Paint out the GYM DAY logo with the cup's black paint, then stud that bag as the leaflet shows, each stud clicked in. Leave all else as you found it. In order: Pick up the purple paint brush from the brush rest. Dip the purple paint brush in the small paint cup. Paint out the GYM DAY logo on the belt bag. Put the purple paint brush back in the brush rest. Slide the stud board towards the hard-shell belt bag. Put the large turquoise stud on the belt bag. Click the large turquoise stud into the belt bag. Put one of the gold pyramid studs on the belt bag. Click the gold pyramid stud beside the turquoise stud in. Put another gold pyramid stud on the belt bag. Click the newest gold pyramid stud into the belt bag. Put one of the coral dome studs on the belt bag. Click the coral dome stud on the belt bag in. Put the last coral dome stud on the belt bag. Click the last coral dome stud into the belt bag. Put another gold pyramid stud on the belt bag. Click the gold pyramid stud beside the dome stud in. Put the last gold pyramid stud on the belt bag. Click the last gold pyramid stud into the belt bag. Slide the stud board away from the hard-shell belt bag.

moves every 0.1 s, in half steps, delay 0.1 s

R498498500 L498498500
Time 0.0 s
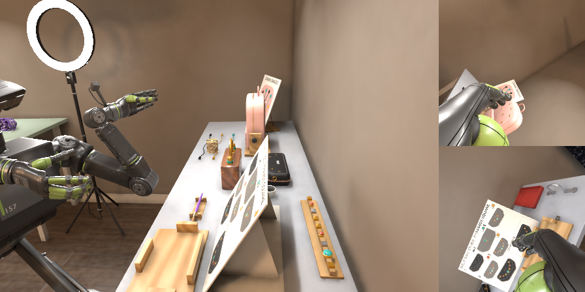C520 R408573419578502562557538427096t515488623i521606624m504606625r487607622l472604602e342597345 L434550526598488517517503402096t515512623i521394624m504394625r487393622l472396602e420626503

R498496500 L498496500
R498488500e500490500 L498488500e500490500
R498476502e500478500 L498478500e500480500
R498466502e500468500 L498468502e500470500
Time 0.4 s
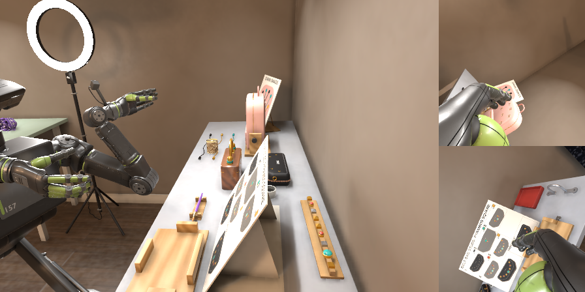C520 R408571419578502562557538427096t515488623i521606624m504606625r487607622l472604602e342597344 L434549526598488517517503402096t515512623i521394624m504394625r487393622l472396602e421625503

R498460502e500464500 L498460502e502460498
R498454500e502460502 L498452500e504454496
R498454500e502460500 L498454500e502456498
R498456500e500458500 L496456500e500458500
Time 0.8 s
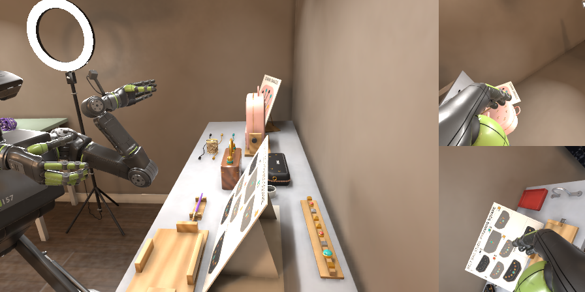C520 R408561419578502562557538427096t515488623i521606624m504606625r487607622l472604602e343586345 L434539526598488517517503402096t515512623i521394624m504394625r487393622l472396602e421614502

R496458500e498458500 L496458502e498460502
R496456500e500458500 L496456502e500458500
R498458502e500460500 L498458500e500460500
R498458502e500460500 L498458500e500460500
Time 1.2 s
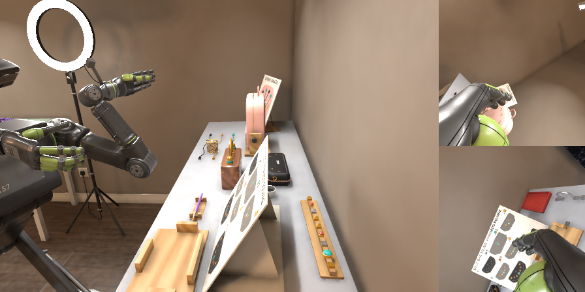C520 R408552419578502562557538427096t515488623i521606624m504606625r487607622l472604602e343577345 L434529526598488517517503401096t515512623i521394624m504394625r487393622l472396602e421605502

R498454500e500458500 L498456500e500458500
R498456500e500460500 L496458502e500460500
R498460502e500462500 L496460502e500464500
R496464502e500464500 L498462500e498466500
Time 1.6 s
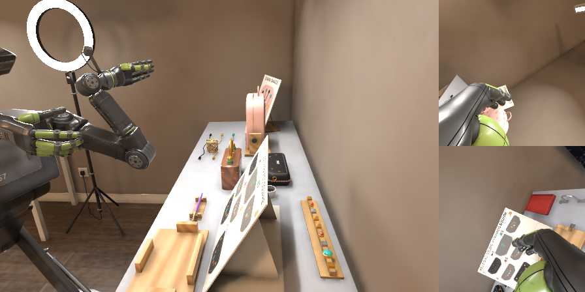C520 R408543419578502562557538427096t515488623i521606624m504606625r487607622l472604602e343568345 L434521526598488517517503402096t515512623i521394624m504394625r487393622l472396602e421596502

R496460500e498462500 L498458500e498462500
R498454500e500456500 L498454500e500456500
R498456500e500458500 L498456500e500460502
R498456500e500458500 L498456502e500460502
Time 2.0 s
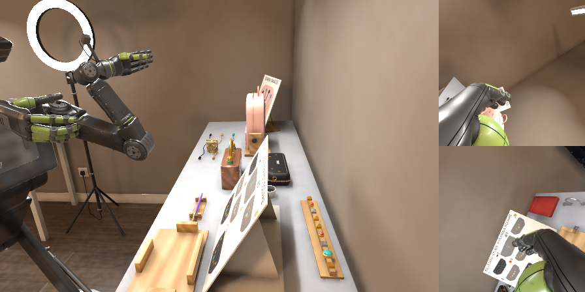C520 R408534419578502562557538427096t515488623i521606624m504606625r487607622l472604602e343559345 L434511526598488517517503402096t515512623i521394624m504394625r487393622l472396602e421587502

R498454500e500458500 L496456502e500458500
R498456502e500458500 L496456500e500460500
R496458502e500460500 L496458500e498460500
R496456500e500458500 L498456502e500460500
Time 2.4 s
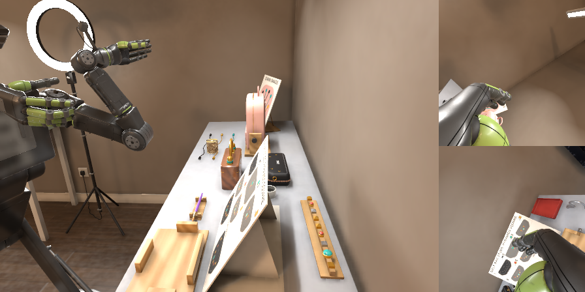C520 R408526419578502562557538427096t515488623i521606624m504606625r487607622l472604602e343552345 L434503526598488517517503402096t515512623i521394624m504394625r487393622l472396602e421580502

R498458500e498462500 L498458502e500462500
R498466500e498466498 L498466500e496470502
R498478502e496476498 L496478500e494482504
R496488502 L496488500e496492504
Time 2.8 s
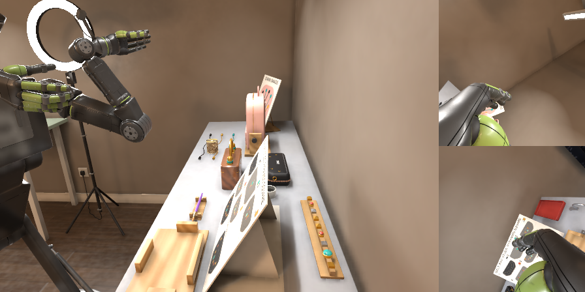C520 R408518419578502562557538427096t515488623i521606624m504606625r487607622l472604602e343542345 L434495526598488517517503401096t515512623i521394624m504394625r487393622l472396602e421571503

hold
hold
R498496500
hold
hold
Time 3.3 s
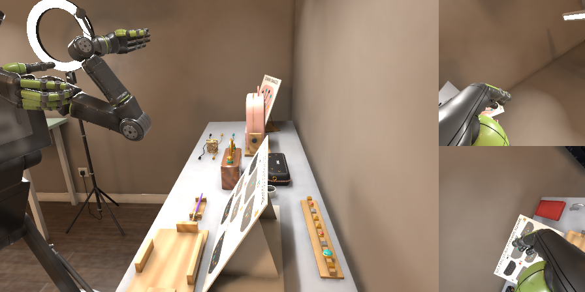C520 R408517419578502562557538427096t515488623i521606624m504606625r487607622l472604602e342542344 L434495526598488517517503402096t515512623i521394624m504394625r487393622l472396602e421571503

B502501501
B508505503
R500498502 L500498502 B517511507
B525517510
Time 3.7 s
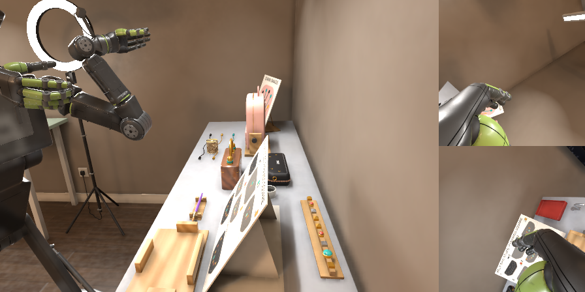C520 R411517420578502563558538428096t515488623i521606624m504606625r487607622l472604602e348542345 L435494527598487518518503402096t515512623i521394624m504394625r487393622l472396602e424571505

B532521513
B539525515
B545530518
B548533520
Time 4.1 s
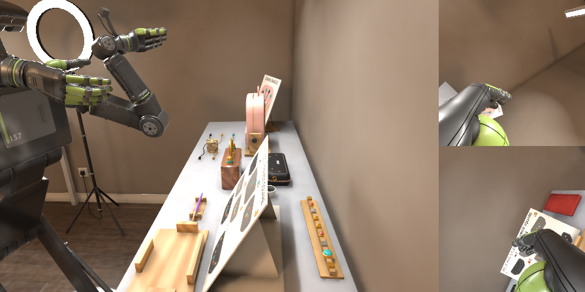C520 R434517428575502566561538430096t515488623i521606624m504606625r487607622l472604602e373542350 L453495536597488522523503403096t515512623i521394624m504394625r487393622l472396602e442571513

B551534521
B554536522
B555537522
B555536522
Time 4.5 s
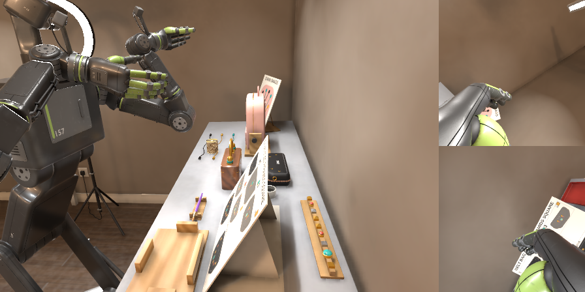C520 R464517441570502571565538434096t515488623i521606624m504606625r487607622l472604602e408542359 L476495550595488528529503404096t515512623i521394624m504394625r487393622l472396602e466571526

B553535521
B550533520
B545531518
B540527517
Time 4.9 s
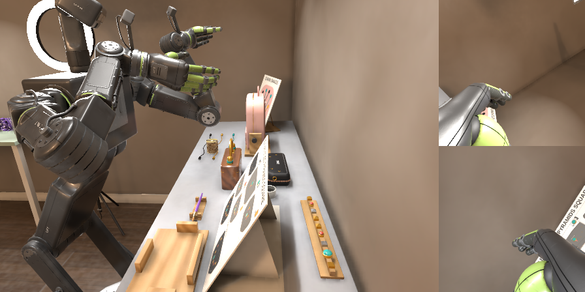C520 R492518455566502575569538438096t515488623i521606624m504606625r487607622l472604602e441541369 L498495565593488534535503406096t515512623i521394624m504394625r487393622l472396602e489570539

B534523514
B528518511
B520513508
B512507505
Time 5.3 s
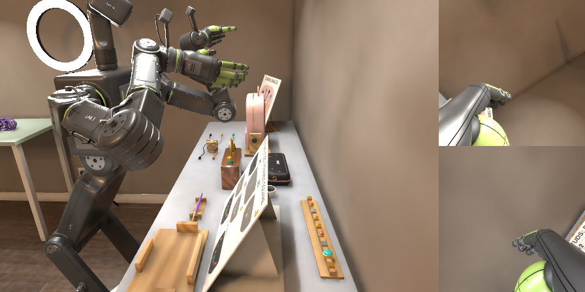C520 R506517463563502577571538441096t515488623i521606624m504606625r487607622l472604602e456541375 L508495574592488537538502407096t515512623i521394624m504394625r487393622l472396602e499570547

hold
hold
hold
hold
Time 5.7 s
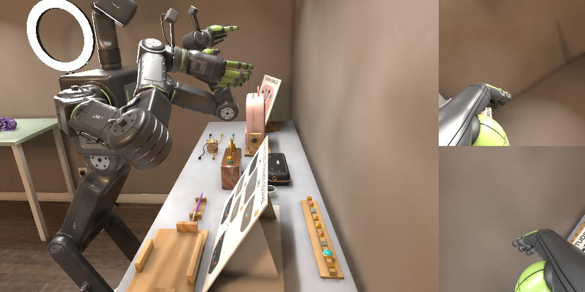C520 R507517463563502578572538441096t515488623i521606624m504606625r487607622l472604602e460541377 L508494574592488538538502408096t515512623i521394624m504394625r487393622l472396602e502570548

hold
hold
hold
hold
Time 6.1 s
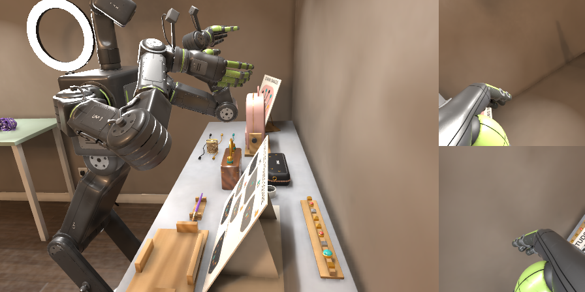C520 R508518464563502578571538441096t515488623i521606624m504606625r487607622l472604602e460542377 L510495574592488538538503408096t515512623i521394624m504394625r487393622l472396602e502570549

hold
hold
hold
Li499500500m500510500r500504501
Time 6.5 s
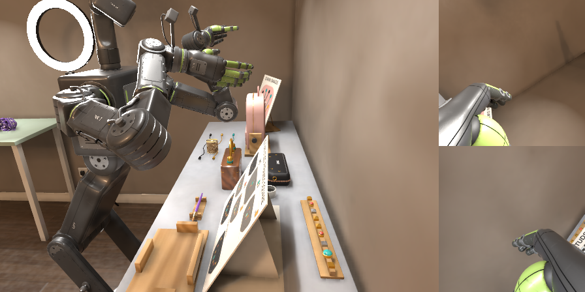C520 R507517464563502578572538441096t515488623i521606624m504606625r487607622l472604602e460542377 L509495574592488538538503408096t515512623i521394624m504394625r487393622l472396602e502570549

Li497500500m500534493r500524499l501512505
Li495500500m501554471r501557481l505543504
Li495500500m502547457r502558455l507562480
Lm501525463r503535451l505548456
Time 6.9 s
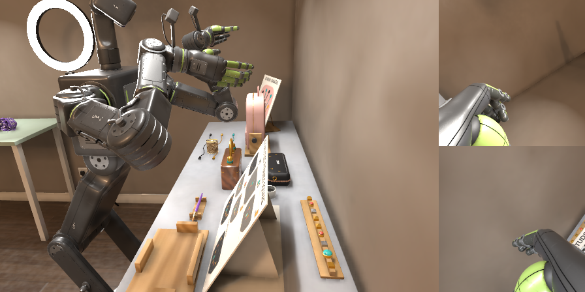C520 R508517464563502578572538441096t515488623i521606624m504606625r487607622l472604602e460542377 L509495574592488538538503408075t515512623i516395624m505449597r489451600l476442604e502570549

Lm501507481r501510470l502519460
Lm501502493l500501477
Lm500500495r500500498l501500495
Lm500500496r500500498l501500498
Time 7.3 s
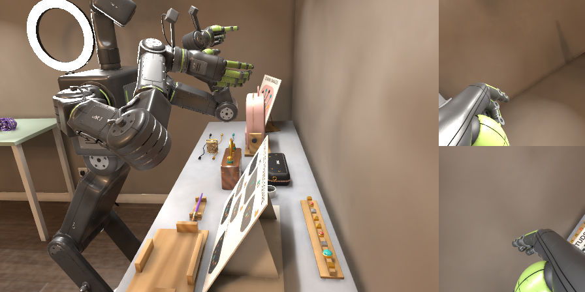C520 R508517464563502578572538441096t515488623i521606624m504606625r487607622l472604602e460542377 L509495574592488538538503408072t515512623i515395624m506457576r490461570l479462562e502570548

Ll501500498
Lr500500498l500499497
Lr500500498l500500499
Ll500500499
Lr500500498
Lr500499499
Lr500499499
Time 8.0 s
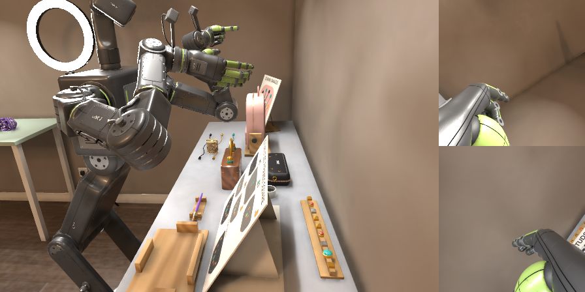C520 R508517464563502578572538441096t515488623i521606624m504606625r487607622l472604602e460542377 L509495574592488538538503408072t515512623i515395624m506456574r490460566l479461559e502570549

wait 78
L508500486502504504500t500495502i500510502e500508474
L520502470502508506500t500488501i500517498e497512450
L521504460502508508500t500488501i500515496e497508452
L517504454504510512500t500489498i500513487
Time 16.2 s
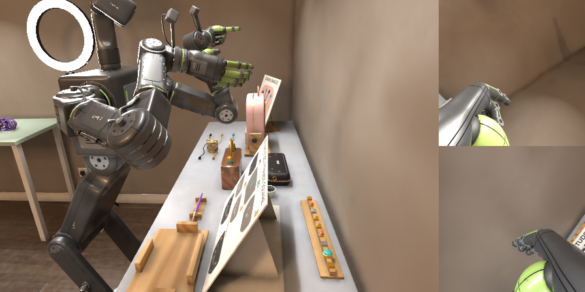C520 R508517464563502578572538441096t515488623i521606624m504606625r487607622l472604602e460542377 L512495571593490535535504407060t515506624i515406625m506456574r490460566l479461559e501571543

L511506440504516516500t500490493i501512485
L505508426506518518500t500488486i501511489
L499514414508522520500t500490485i501510495
L497518408508524522500t501489489i501506499
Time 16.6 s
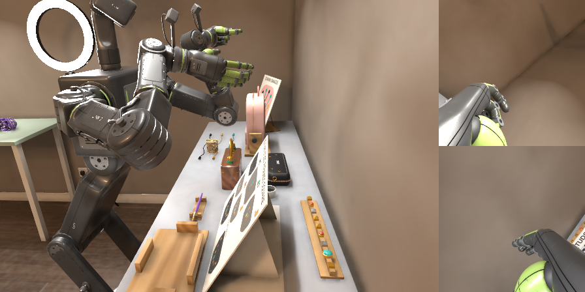C520 R508517464563502578572538441096t515488623i521606624m504606625r487607622l472604602e460542377 L515498555597501523523512403032t516488614i516425608m506456574r490460566l479461559e501570529

L495524408508524522500t501489495i501505500
L497532410508524520500t501490498i500505500
L499540414508524518500t500499499i500502499e463532436
L501546418510524518500t500495498i501508497m500500498r500500498l500499498e453544439
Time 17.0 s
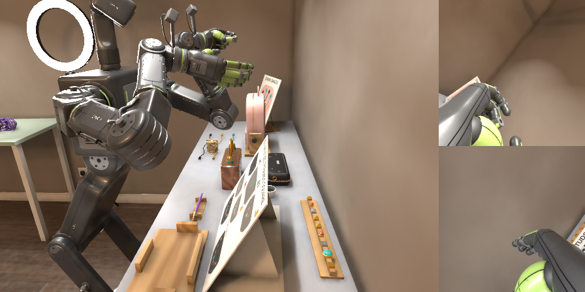C520 R508517463563502578572538441096t515488623i521606624m504606625r487607622l472604602e460542377 L514505534599515506502520402016t517476606i517432608m506457574r490460566l479461559e496572515

L501552420510524518500t500501500i500501500m500500501r500500499l500499500e453552455
L503558424510524516500t501498501m500500501l500500501e452554471
L503562426510526516500t500499500i500501500m500500501
L503564428510526516500t501491497i502509496m500500497r500499498l500500498
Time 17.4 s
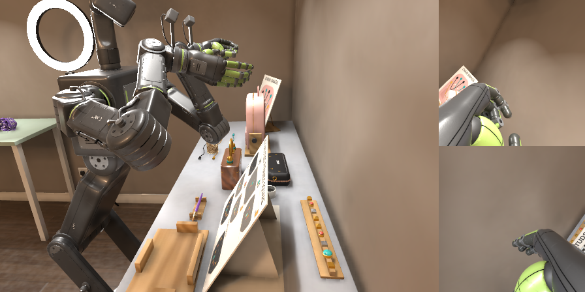C520 R508517463563502578572538441096t515488623i521606624m504606625r487607622l472604602e460542377 L515518516595528490482527405014t517475606i517434607m506457574r490460565l478461559e485584508

L501566432510528518500t500498499i500502499m500500499r500500501l501500500
L499568434510528518500t500501501i499496502m500500501r500500501
L495570436512528518500t500503502e458546513
L495574440512530518500e462544523
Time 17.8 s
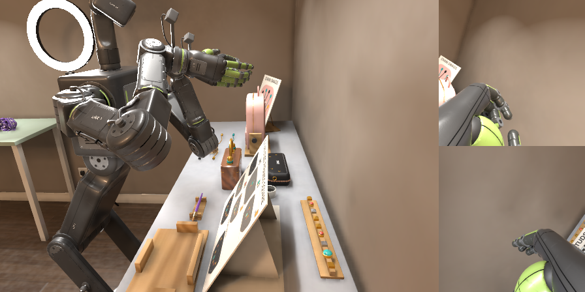C520 R508517463563502578572538441096t515488623i521606624m504606625r487607622l472604602e460542377 L515533499587541474460531414010t517472606i518435607m506457574r490460566l479461559e475595508

L495578444512532520500e466542528
L493578448512532520500e470538534
L491580452514532522500e477534542
L489584456514534522500e485530550
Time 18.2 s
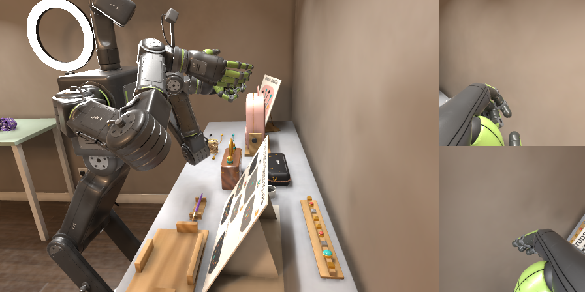C520 R508517463563502578572538441096t515488623i521606624m504606625r487607622l472604602e460542377 L513551486573556460437532429012t517472606i517434608m506457574r490460566l479461559e469603516

L487586460514536522500e493526560
L484586466514536522500e497520568
L478586472514534524500e485520562
L474588476514534524500e467526552
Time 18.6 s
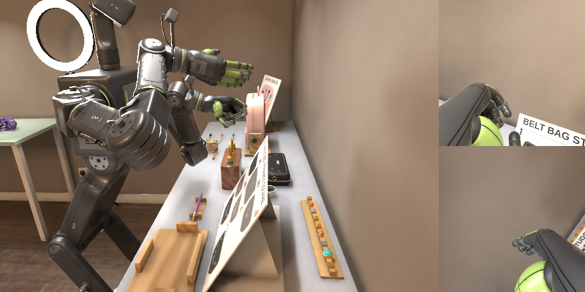C520 R508517463563502578572538441096t515488623i521606624m504606625r487607622l472604602e460542377 L509571476550571451416526452012t517472606i517434608m506457574r490460566l479461559e466609529

L468586478514534522500e471522554
L466584480514534520500e477518554
L466582478514530518500e473514542
L464580474514528518500e470512532
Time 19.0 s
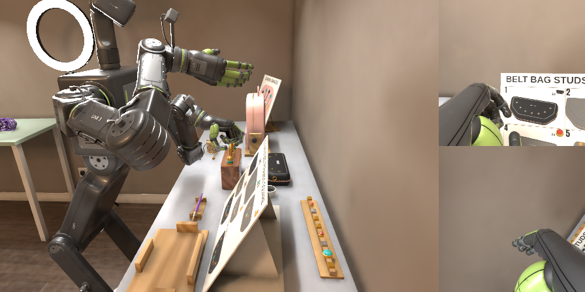C520 R508517463563502578572538441096t515488623i521606624m504606625r487607622l472604602e460542377 L502591471525583451404516478012t517472606i517434608m506457574r490460566l479461559e460613540

L458576477512524514500e470510528
L450574485512522512500e468512530
L440570497512520510500e464512534
L432568505510518510500e461510541
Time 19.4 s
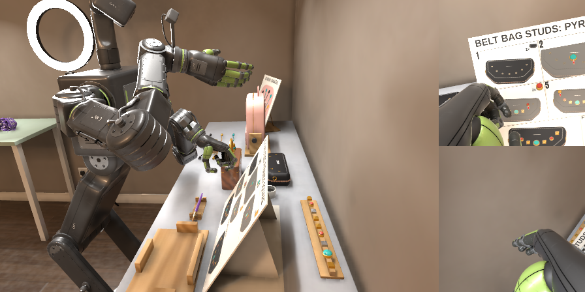C520 R508517463563502578572538441096t515488623i521606624m504606625r487607622l472604602e460542377 L491608467508590457400507496012t517472606i517434608m506457574r490460566l479461559e453615547

L432562511510514508500e449510539
L434556513510512506500e446508535
L444546511508510504500
L456536509506508504500
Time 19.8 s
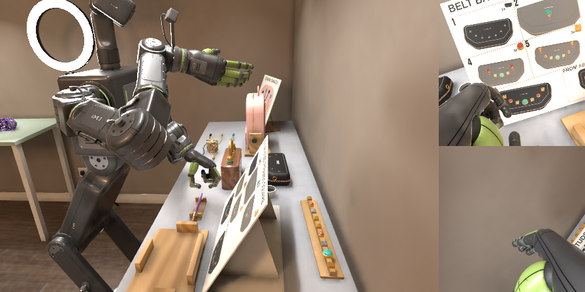C520 R508517464563502578572538441096t515488623i521606624m504606625r487607622l472604602e460542377 L478620469500593462400502506012t517472606i517434608m506457574r490460566l479461559e444617553

L468526506504506502500
L476518506502504502500
L488508504
L494502502500502500500
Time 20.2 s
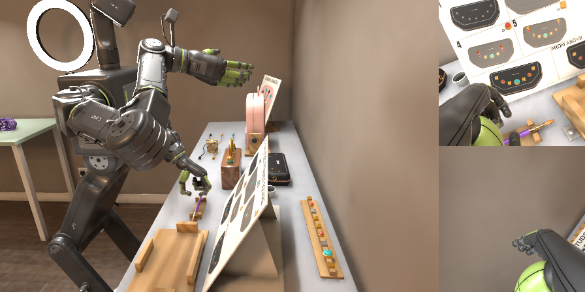C520 R508517464563502578572538441096t515488623i521606624m504606625r487607622l472604602e460542377 L470627470496594466401500511012t517472606i517434608m506457574r490460566l479461559e439617558

hold
hold
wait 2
L498496502
hold
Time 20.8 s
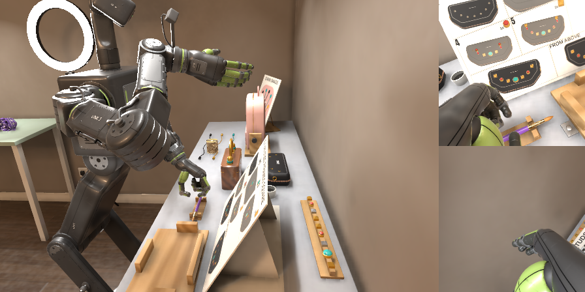C520 R508517464563502578572538441096t515488623i521606624m504606625r487607622l472604602e460542377 L470627470496594466401500512012t517472606i517434608m506457574r490460566l479461559e439617558

hold
hold
L504514500
L508532500500498500500
L508542500
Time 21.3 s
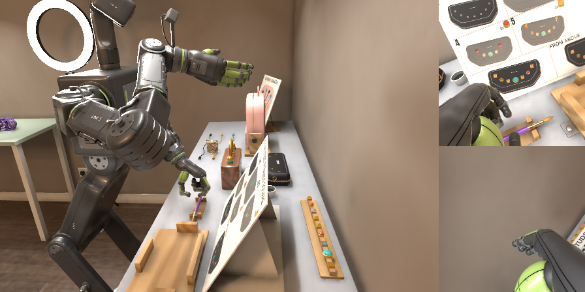C520 R508517464563502578572538441096t515488623i521606624m504606625r487607622l472604602e460542377 L471629470496594466401500512012t517472606i517434608m506457574r490460566l479461559e439617559

L508540500500498500500e502496514
L506532502
L502524502
L500520502
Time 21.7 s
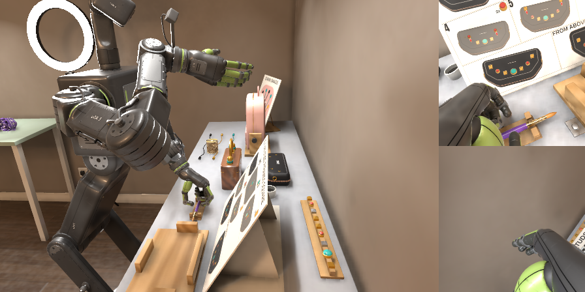C520 R508517464563502578572538441096t515488623i521606624m504606625r487607622l472604602e460542377 L472638470496594466401500511012t517472606i517434608m506457574r490460566l479461559e439616562

L498516500
L498508500
L498502502
hold
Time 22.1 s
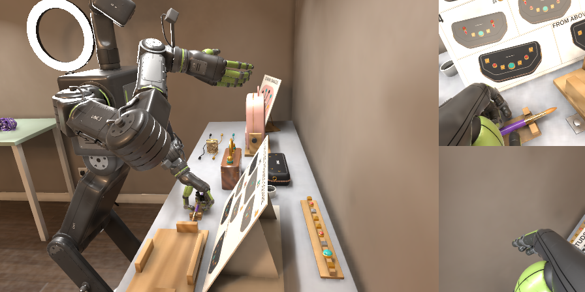C520 R508517464563502578572538441096t515488623i521606624m504606625r487607622l472604602e460542377 L472641470496594466401500511012t517472606i517434608m506457574r490460566l479461559e438616563

hold
Lt500495500i501505500
hold
Li500505500
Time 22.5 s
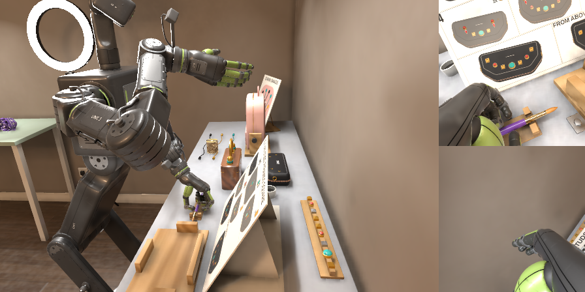C520 R508517464563502578572538441096t515488623i521606624m504606625r487607622l472604602e460542377 L472641470496594466401500511007t517469606i518437608m506457574r490460566l479461559e438616563

Lt500498500i500505500
Li500505500
Lt500498500i501505500
Lt500497500i501505500
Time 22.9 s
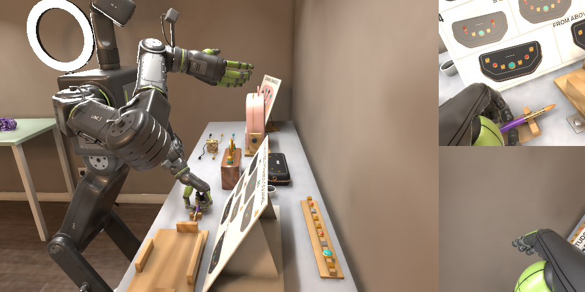C520 R508517464563502578572538441096t515488623i521606624m504606625r487607622l472604602e460542377 L472641470496594466401500511002t517467607i518442608m506457574r490460566l479461559e438616563

Lt500497500i500503500
Lt500500498i500502498
Lt501498498i501504497m500500497r500500497l500500498
L498496500
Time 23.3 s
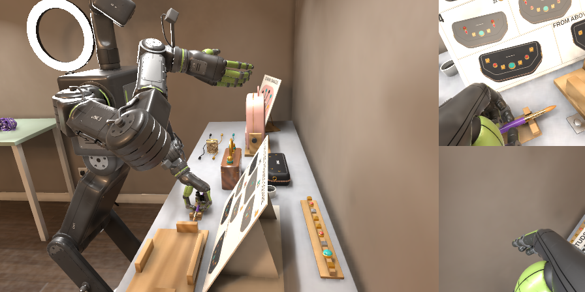C520 R508517464563502578572538441096t515488623i521606624m504606625r487607622l472604602e460542377 L472641470496594466401500511001t517466606i519444608m506457573r490460565l479461559e438616563

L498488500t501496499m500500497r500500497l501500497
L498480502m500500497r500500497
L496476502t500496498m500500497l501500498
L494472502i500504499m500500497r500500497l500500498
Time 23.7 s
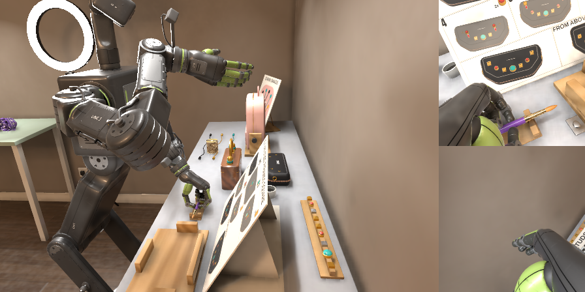C520 R508517464563502578572538441096t515488623i521606624m504606625r487607622l472604602e460542377 L472637470496594466401500511000t518466606i519445608m506457569r490460561l479461556e438616562

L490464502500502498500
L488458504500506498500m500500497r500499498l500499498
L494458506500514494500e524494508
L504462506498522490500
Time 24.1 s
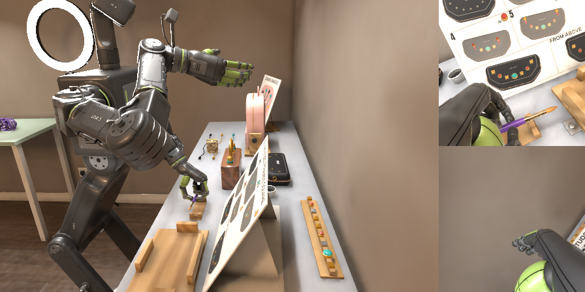C520 R508517464563502578572538441096t515488623i521606624m504606625r487607622l472604602e460542377 L470630470496594466401501514000t518465606i519445608m506457566r490460559l479460554e438616561

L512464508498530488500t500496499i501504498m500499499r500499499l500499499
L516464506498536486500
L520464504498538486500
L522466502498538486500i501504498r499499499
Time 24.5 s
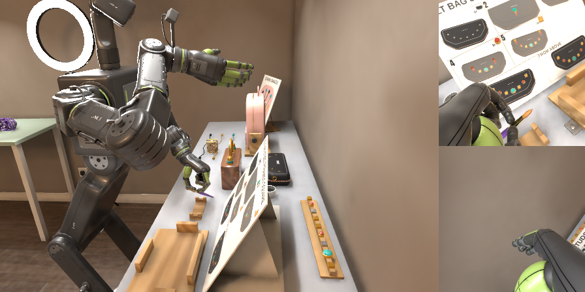C520 R508517464563502578572538441096t515488623i521606624m504606625r487607622l472604602e460542377 L474622471497594466409512540000t517465606i519446608m506456565r490458558l479459553e450611569

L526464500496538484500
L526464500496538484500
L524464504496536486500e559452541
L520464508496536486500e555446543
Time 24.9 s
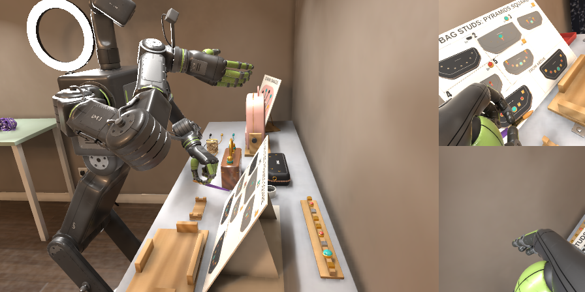C520 R508517464563502578571538441096t515488623i521606624m504606625r487607622l472604602e460542377 L479616471498593464424522561000t517465606i520446608m506456565r490458558l478459552e460605574

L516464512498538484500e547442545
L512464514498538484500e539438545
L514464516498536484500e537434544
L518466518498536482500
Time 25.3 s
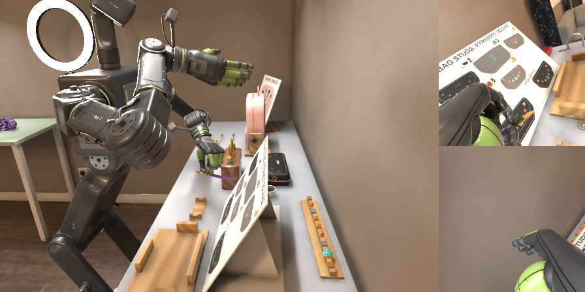C520 R508517464563502578572538441096t515488623i521606624m504606625r487607622l472604602e460542377 L483607474500593463450532581000t517465606i520446608m506456565r490458558l478459552e472589586

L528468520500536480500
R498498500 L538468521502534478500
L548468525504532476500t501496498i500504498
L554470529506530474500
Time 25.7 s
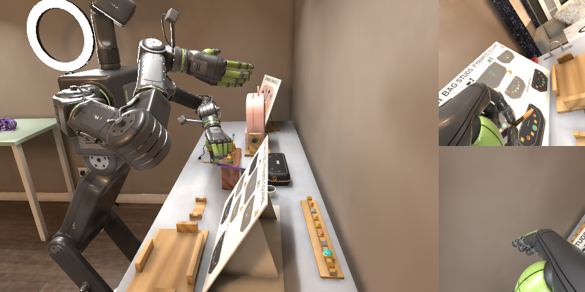C520 R508517464563502578572538441096t515488623i521606624m504606625r487607622l472604602e460542377 L492601479506593464479536591000t518465606i519446608m506456565r490458557l478459552e479573593

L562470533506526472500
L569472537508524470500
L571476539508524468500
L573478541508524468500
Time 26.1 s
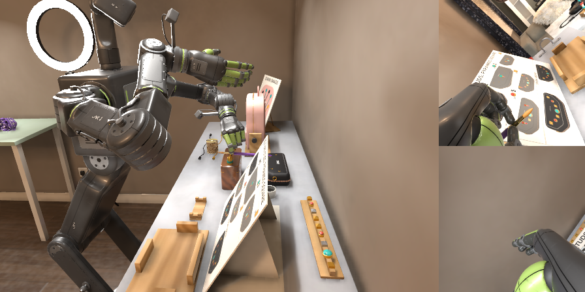C520 R508517464563502578572538441096t515488623i521606624m504606625r487607622l472604602e460542377 L508596487520592467505533594000t518465606i519446608m506456565r490458557l478459552e480562598

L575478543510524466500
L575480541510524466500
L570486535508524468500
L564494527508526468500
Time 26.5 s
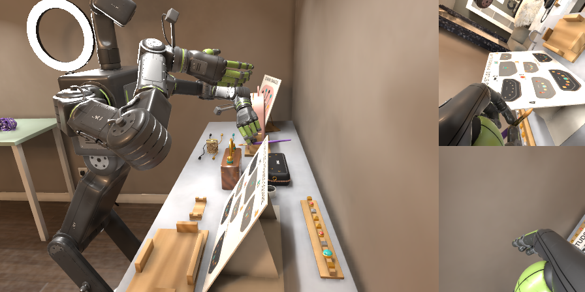C520 R508517464563502578572538441096t515488623i521606624m504606625r487607622l472604602e460542377 L526593496536587467528523593000t518465606i519446608m506456565r490458557l478459552e481559598

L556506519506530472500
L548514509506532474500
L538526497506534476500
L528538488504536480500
